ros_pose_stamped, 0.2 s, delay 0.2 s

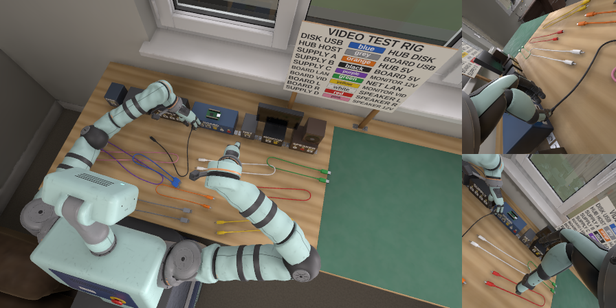R 433 -270 1054, 0 0 -100, 100 0 0, 81, tips 13 -10 103, 18 89 104, 3 90 105. L 633 -43 824, 0 -1 -100, 6 100 -1, 21, tips 12 -23 104, 20 -56 105, 5 -56 105. Base. Camera 174 -351 1792, 36 11 -93, 26 -97 -1
right_pose: {position: {x: 0.4328, y: -0.2703, z: 1.0542}, orientation: {x: -0.708, y: -0.706, z: -0.001, w: 0.001}}
right_gripper: {position: 0.0806}
right_thumb: {thumb_x: 0.0126, thumb_y: -0.0104, thumb_z: 0.1033}
right_index: {index_x: 0.0178, index_y: 0.0890, index_z: 0.1043}
right_middle: {middle_x: 0.0034, middle_y: 0.0896, middle_z: 0.1053}
left_pose: {position: {x: 0.6326, y: -0.0434, z: 0.8242}, orientation: {x: -0.032, y: -0.999, z: 0.003, w: 0.001}}
left_gripper: {position: 0.0206}
left_thumb: {thumb_x: 0.0125, thumb_y: -0.0226, thumb_z: 0.1041}
left_index: {index_x: 0.0200, index_y: -0.0560, index_z: 0.1049}
left_middle: {middle_x: 0.0054, middle_y: -0.0556, middle_z: 0.1052}
base: {forward: 0.0000, left: 0.0000, turn_left: 0.000}

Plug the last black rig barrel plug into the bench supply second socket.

right_pose: {position: {x: 0.4327, y: -0.2702, z: 1.0542}, orientation: {x: -0.708, y: -0.706, z: -0.001, w: 0.000}}
right_thumb: {thumb_x: 0.0126, thumb_y: -0.0103, thumb_z: 0.1033}
left_pose: {position: {x: 0.6084, y: -0.0553, z: 0.8499}, orientation: {x: -0.002, y: -1.000, z: 0.004, w: -0.030}}
left_thumb: {thumb_x: 0.0125, thumb_y: -0.0220, thumb_z: 0.1040}
left_middle: {middle_x: 0.0054, middle_y: -0.0552, middle_z: 0.1052}
base: {forward: 0.0002, left: -0.0001, turn_left: 0.000}
